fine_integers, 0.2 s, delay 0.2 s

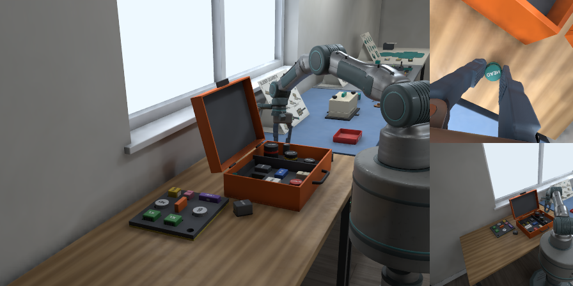R 640 -333 42, -9 21 -97, 92 39 0, 30. Base. Camera -247 1276 685, 58 -75 -32, -80 -60 -3
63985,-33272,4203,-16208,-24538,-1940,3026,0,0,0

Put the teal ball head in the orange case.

62871,-33414,10752,-15312,-25104,-1783,33,0,20,3
